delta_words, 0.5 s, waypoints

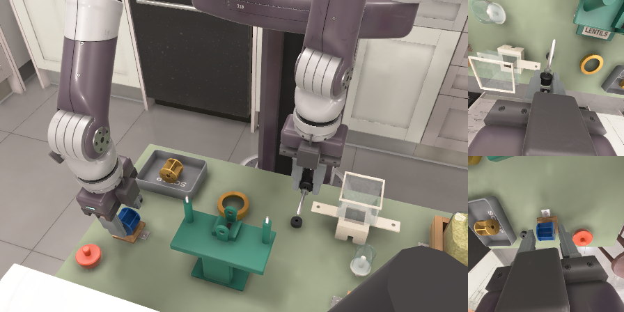R -199 600 483, 6 99 16, -32 17 -93, 48. L 119 545 510, 1 100 1, -94 0 33, 23. Base. Camera 647, -1 69 73, 100 1 0

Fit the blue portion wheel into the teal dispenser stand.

R up 5 away 1 tipnear 9 tipleft 3 L right 1 tipaway 0 close 23 B500500500
